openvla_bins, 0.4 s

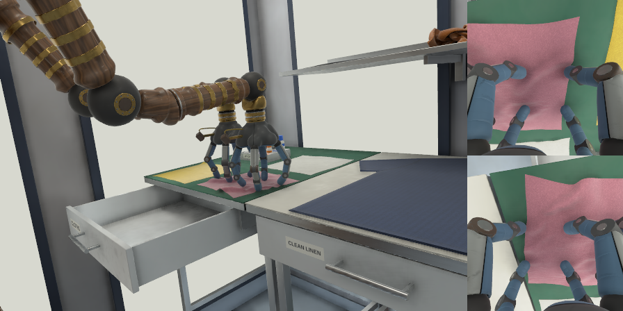R 84 75 1046, 10 98 17, 23 -19 95, 95, tips 0 -58 179, 57 0 179, 0 57 179, -57 0 179. L -1 60 1182, 11 98 17, -97 6 25, 96, tips 0 58 179, 57 0 178, 0 -58 179, -57 0 179. Base. Camera 1083, -11 -98 -17

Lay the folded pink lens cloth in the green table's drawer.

128 132 129 128 128 128 125 128 128 128 128 128 128 128 128 128 128 128 128 129 132 128 128 128 128 125 128 128 128 128 128 128 128 128 128 128 128 128 128 128 128
